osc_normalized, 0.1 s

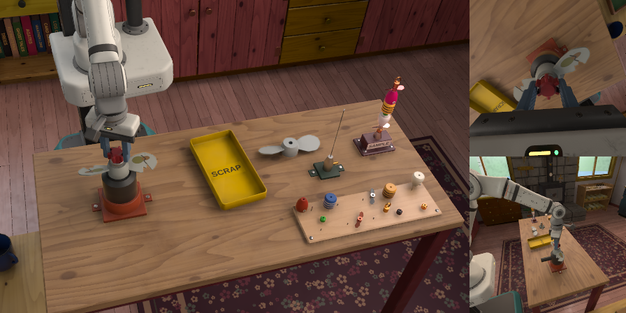R 598 -74 186, 0 1 -100, -57 -82 0, 38. Camera 1519 -212 1176, -61 30 -73, 36 93 7

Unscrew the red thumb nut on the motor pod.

[-0.002, -0.002, 0.001, -0.005, 0.002, 0.315, 1.00]
